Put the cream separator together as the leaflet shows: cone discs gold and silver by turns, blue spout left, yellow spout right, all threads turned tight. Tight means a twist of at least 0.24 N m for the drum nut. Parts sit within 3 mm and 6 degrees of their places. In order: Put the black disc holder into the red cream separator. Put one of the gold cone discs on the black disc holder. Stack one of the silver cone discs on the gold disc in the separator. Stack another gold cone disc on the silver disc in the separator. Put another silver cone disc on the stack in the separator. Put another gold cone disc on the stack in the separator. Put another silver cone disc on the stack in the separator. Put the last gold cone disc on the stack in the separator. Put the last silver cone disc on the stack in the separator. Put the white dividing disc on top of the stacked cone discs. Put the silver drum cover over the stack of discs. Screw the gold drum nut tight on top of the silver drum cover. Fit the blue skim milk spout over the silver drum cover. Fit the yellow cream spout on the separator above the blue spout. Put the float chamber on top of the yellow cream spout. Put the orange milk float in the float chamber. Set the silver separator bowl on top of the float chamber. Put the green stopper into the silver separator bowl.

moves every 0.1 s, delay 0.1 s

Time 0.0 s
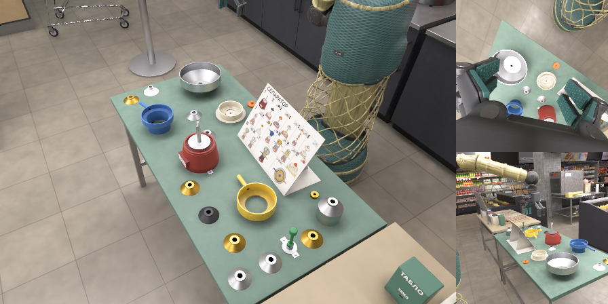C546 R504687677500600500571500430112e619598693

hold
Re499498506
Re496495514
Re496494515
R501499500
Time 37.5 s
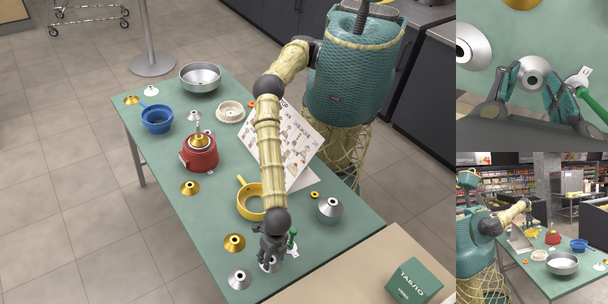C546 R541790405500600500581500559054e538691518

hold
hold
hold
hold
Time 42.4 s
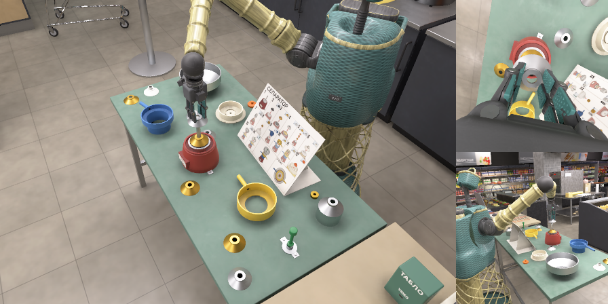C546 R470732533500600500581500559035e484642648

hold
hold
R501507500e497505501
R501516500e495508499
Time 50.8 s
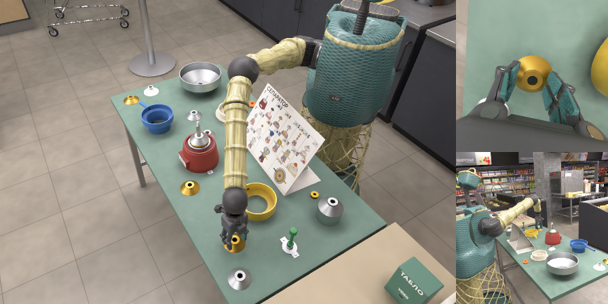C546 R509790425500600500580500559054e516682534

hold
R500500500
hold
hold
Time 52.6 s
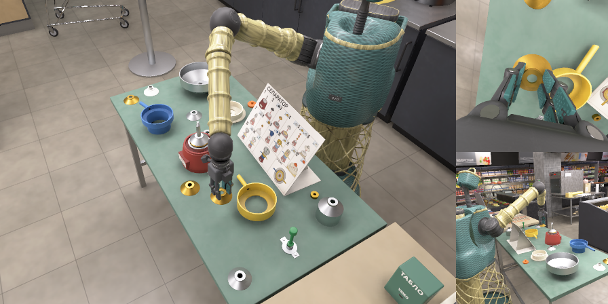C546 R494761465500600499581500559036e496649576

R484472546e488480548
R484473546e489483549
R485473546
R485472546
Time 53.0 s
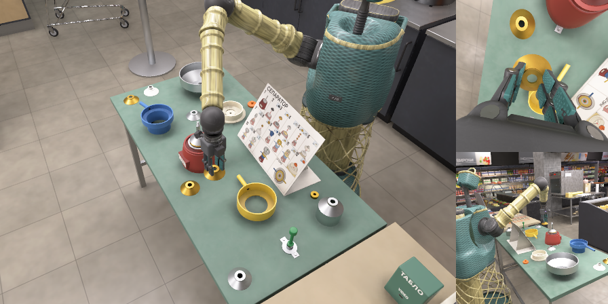C546 R487749485500600499581500559036e491641597

R484471546
R484472546
R484473546e494495552
R484473546e495498552
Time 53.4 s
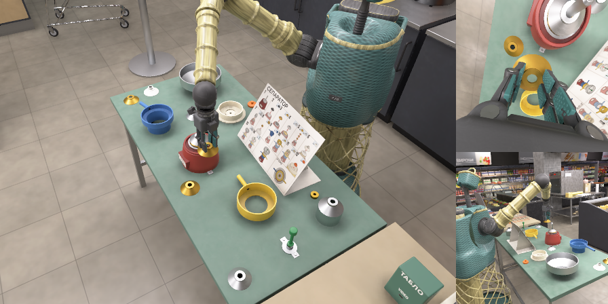C546 R481738505500600499581500559036e488637620

R484473546e497499552
R485475546e498501550
R485485545e497506548
R486497540e496510540
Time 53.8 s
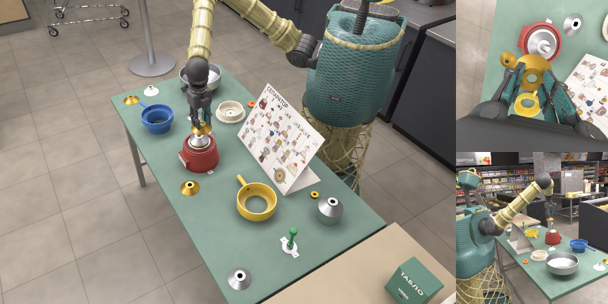C546 R474727524500600499581500559036e486638642

R491509525
R496514509
R500512501
R501505500
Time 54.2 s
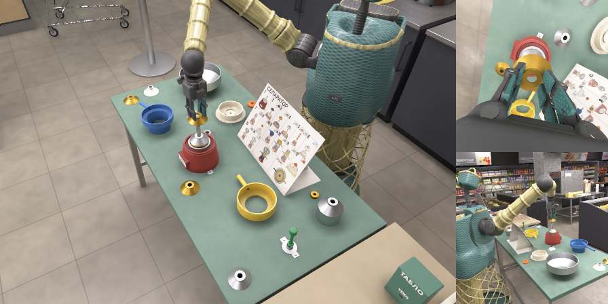C546 R470731533501600500581499559036e484641648

R501501501
hold
hold
hold
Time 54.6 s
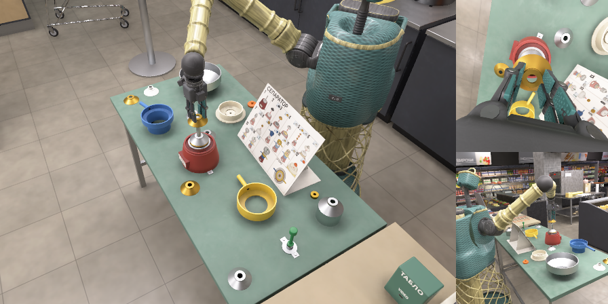C546 R470732533500600500581500559036e484641648

hold
hold
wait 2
R501509500
R501520499
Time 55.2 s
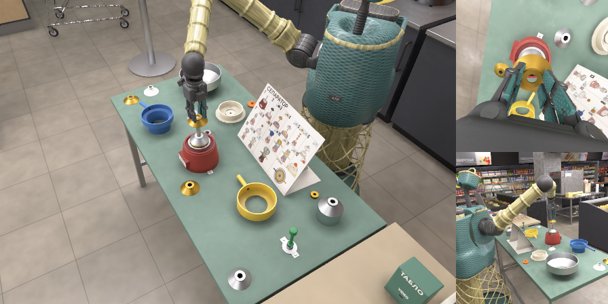C546 R470733533500600500581500559036e484641647

R501528499e493509495
R501531499e492510495
R501532500e492510494
R501531500
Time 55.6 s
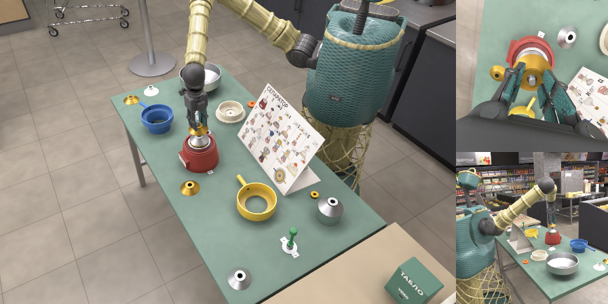C546 R470746533500600500581499559036e481645644

R501527500
R501521500
R501513500
R501506500
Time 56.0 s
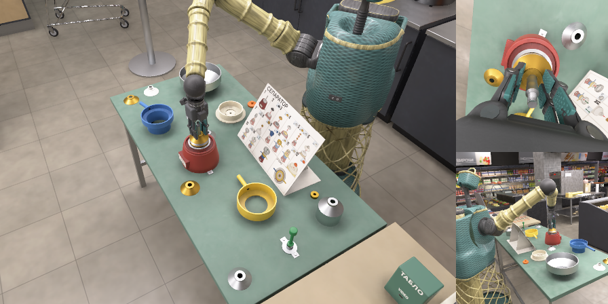C546 R470756533500600500581500559036e480647641

hold
hold
R500500500500500500518
hold
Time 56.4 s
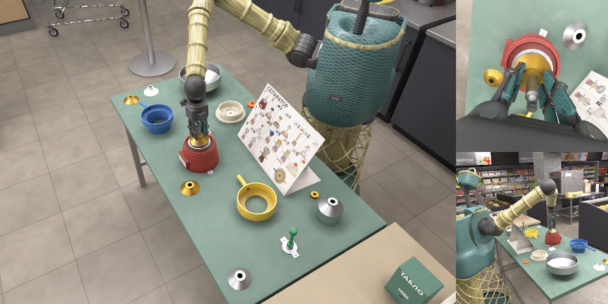C546 R470756533500600500581500559036e480647641

hold
R501500500
hold
hold
R501495500
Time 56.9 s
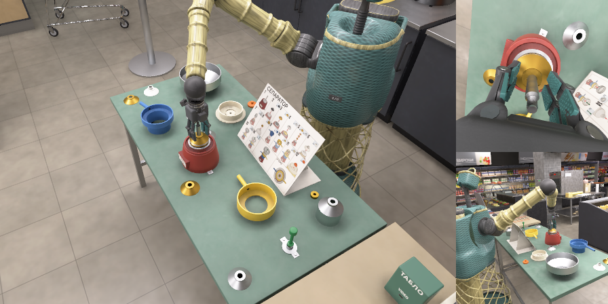C546 R470756533500600500581500559054e479647641

R501486500e502498505
R501474500e504495509
R500464500e507491510
R500457500e509488510
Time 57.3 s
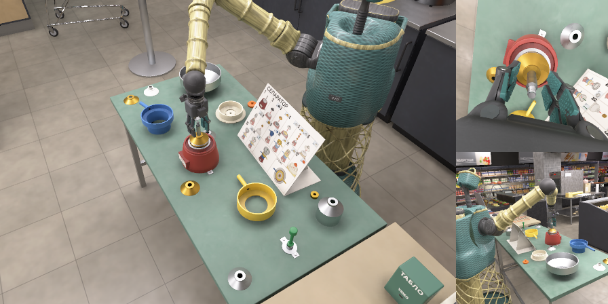C546 R470747533500600500581500559054e481645645

R501453499e510487510
R501453499e510487508
R501457500e509488507
R500464500e508490505
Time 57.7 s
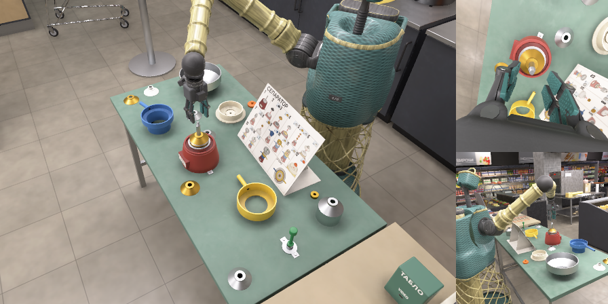C546 R470727533500600500581500559054e485640649

R500473499e506493502
R501484499
hold
R500499500
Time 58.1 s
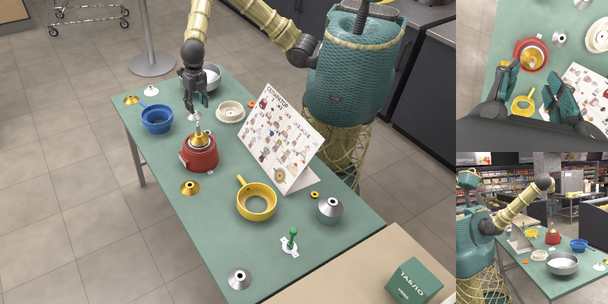C546 R470719533500600500581500559054e487638650

R500500500
hold
B500500504
B500500515
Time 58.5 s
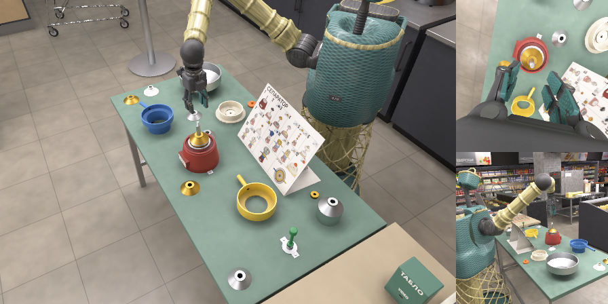C546 R471719532500600500580500559054e487638649

B500500531
R502500497 B500500546
B500500557
R502499498500499501500 B500500565
